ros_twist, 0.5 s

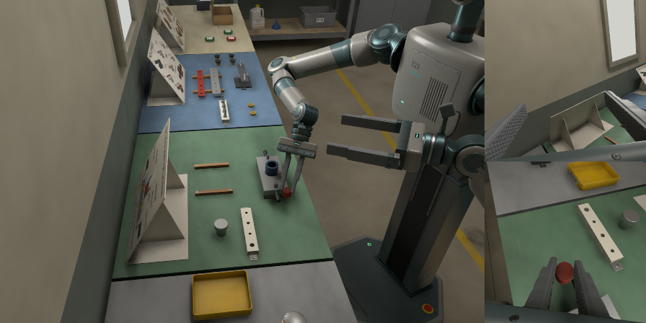R 521 -99 951, 47 46 -75, 70 -72 0, 28. L 585 186 1363, 66 -74 -7, -75 -66 -5, 128. Base. Camera 1071 744 1829, -33 -72 -61, -91 41 0

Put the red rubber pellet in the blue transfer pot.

right_twist: {linear: {x: -0.033, y: -0.226, z: 0.036}, angular: {x: 0.00, y: -0.01, z: -0.46}}
right_gripper: {position: 0.000}
left_twist: {linear: {x: 0.000, y: -0.001, z: 0.000}, angular: {x: 0.00, y: 0.00, z: 0.00}}
left_gripper: {position: 0.128}
cmd_vel: {linear: {x: 0.000, y: 0.000}, angular: {z: 0.000}}
